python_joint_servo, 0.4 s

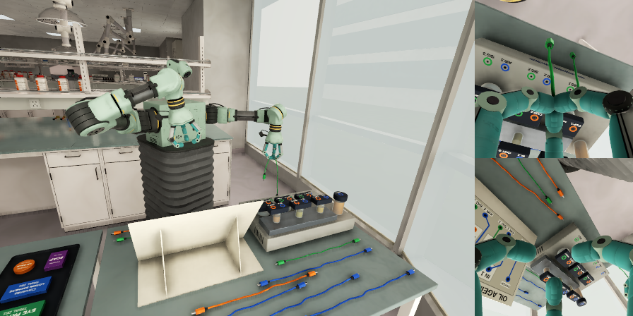R joints 105 50 -70 121 -101 118 129, 372 -171 405, 0 26 -97, 1 97 26, 39, tips 0 -28 133, 24 14 132, -24 14 132. L joints 88 52 -76 107 -133 128 127, 471 278 263, 0 0 -100, -45 89 0, 0, tips 0 7 133, 5 -4 133, -7 -3 133. Torso joints 419. Base. Camera 1111 -677 658, -64 69 -33, 72 69 4
right.servo_j([1.840, 0.865, -1.221, 2.110, -1.760, 2.064, 2.255])
right.gripper.move(0.039)
right.move_thumb(0.000, -0.028, 0.133)
right.move_index(0.024, 0.014, 0.132)
right.move_middle(-0.024, 0.014, 0.132)
left.servo_j([1.528, 0.906, -1.319, 1.876, -2.325, 2.230, 2.213])
left.gripper.move(0.000)
left.move_thumb(0.000, 0.007, 0.133)
left.move_index(0.005, -0.004, 0.133)
left.move_middle(-0.007, -0.003, 0.133)
torso.move(0.419)
base.move(0.000, 0.000, 0.000)

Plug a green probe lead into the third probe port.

right.servo_j([1.732, 0.728, -1.185, 2.046, -1.838, 1.906, 2.488])
right.gripper.move(0.040)
right.move_index(0.024, 0.014, 0.133)
left.servo_j([1.634, 0.884, -1.301, 1.838, -2.244, 2.287, 2.091])
left.gripper.move(0.014)
left.move_thumb(0.000, -0.010, 0.118)
left.move_index(-0.017, 0.009, 0.110)
left.move_middle(0.016, 0.008, 0.110)
